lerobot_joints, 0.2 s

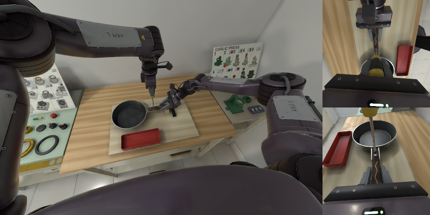R joints 83 45 -111 80 -30 38 -133, 547 -104 70, -2 77 -64, 100 2 0, 29. L joints 121 -9 -129 68 -58 44 -108, 547 -47 217, 0 0 -100, -99 12 0, 29. Torso joints 731. Base. Camera 130 -16 633, 58 -11 -80, -19 -98 0
{"right_j1.pos": 82.5, "right_j2.pos": 44.7, "right_j3.pos": -110.5, "right_j4.pos": 79.7, "right_j5.pos": -29.6, "right_j6.pos": 38.5, "right_j7.pos": -133.3, "right_grip.pos": 26, "left_j1.pos": 121.5, "left_j2.pos": -9.1, "left_j3.pos": -129.4, "left_j4.pos": 68.5, "left_j5.pos": -57.9, "left_j6.pos": 44.5, "left_j7.pos": -107.6, "left_grip.pos": 26, "t1.pos": 731.3, "forward.pos": 0.0, "left.pos": 0.0, "turn_left.pos": 0.0}

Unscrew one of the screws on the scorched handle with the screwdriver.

{"right_j1.pos": 82.5, "right_j2.pos": 44.7, "right_j3.pos": -110.5, "right_j4.pos": 79.7, "right_j5.pos": -29.5, "right_j6.pos": 38.5, "right_j7.pos": -133.3, "right_grip.pos": 0, "left_j1.pos": 122.5, "left_j2.pos": -9.9, "left_j3.pos": -131.3, "left_j4.pos": 69.1, "left_j5.pos": -55.1, "left_j6.pos": 45.9, "left_j7.pos": -129.5, "left_grip.pos": 0, "t1.pos": 731.4, "forward.pos": 0.0, "left.pos": 0.1, "turn_left.pos": 0.0}
